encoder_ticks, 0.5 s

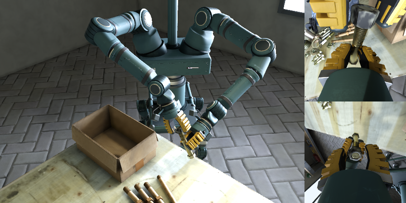R joints 25 66 44 96 96 -32 -82, 637 -26 186, 32 38 -87, -48 -72 -50, 46. L joints 36 83 42 93 136 12 101, 658 5 121, 59 -69 -41, -79 -40 -47, 16. Torso joints 57. Camera 1517 -141 933, -82 1 -57, 3 100 -3
2332,2800,2545,3139,3135,1681,1112,46,2458,2992,2520,3106,3594,2189,3196,16,57

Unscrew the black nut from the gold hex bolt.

2305,2778,2501,3138,3174,1716,1798,45,2459,2992,2521,3108,3593,2189,3196,7,58
